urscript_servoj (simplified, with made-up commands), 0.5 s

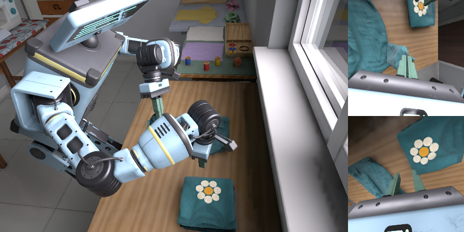R joints 111 47 -64 86 88 -101 49, 580 -295 136, 0 17 -99, -21 -96 -16, 32. L joints 116 -5 -66 98 -107 92 -105, 417 -168 208, 15 -41 -90, -40 -86 32, 2. Torso joints 322. Base. Camera 605 -885 798, -15 76 -63, 99 14 -6
right: servoj([1.9347, 0.8188, -1.1085, 1.4938, 1.5427, -1.7687, 0.8592])
right: rq_move(182)
left: servoj([2.0228, -0.0801, -1.1584, 1.7131, -1.8642, 1.6047, -1.8268])
left: rq_move(250)
set_torso([0.322])
set_base([0.000, 0.000, 0.0000])

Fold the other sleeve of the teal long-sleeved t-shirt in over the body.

left: servoj([2.0475, -0.0024, -1.0696, 1.6268, -1.8254, 1.6111, -1.7721])
left: rq_move(255)
